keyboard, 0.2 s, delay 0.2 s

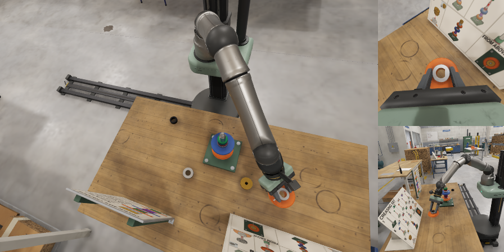R 224 756 66, 35 81 -47, -81 1 -59, 44. Base. Camera 1632, -15 89 43, 99 16 0

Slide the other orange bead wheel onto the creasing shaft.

> a11 r14 w8 e8 x10
